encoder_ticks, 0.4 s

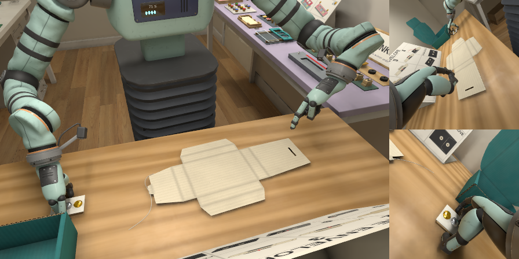R joints 8 42 -6 110 53 -80 50, 461 -338 783, -1 7 -100, 100 -7 -2, 36, tips 13 6 95, 13 73 96, 5 36 62. L joints 29 48 -10 102 110 -100 -12, 469 258 875, -1 0 -100, -34 94 0, 0, tips 28 -65 79, 24 -92 102, 5 -34 54. Torso joints 238. Base. Camera 889 -181 1290, -74 24 -63, 32 95 -2
2142,2524,1979,3302,2648,1143,2616,36,13,6,95,13,73,96,5,36,62,2374,2594,1939,3205,3295,914,1913,0,28,-65,79,24,-92,102,5,-34,54,238,0,0,2048

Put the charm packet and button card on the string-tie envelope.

2151,2518,1960,3309,2609,1112,2634,36,13,6,95,12,73,96,5,36,62,2374,2594,1939,3204,3295,914,1913,0,28,-65,79,24,-93,102,5,-34,54,238,0,0,2048
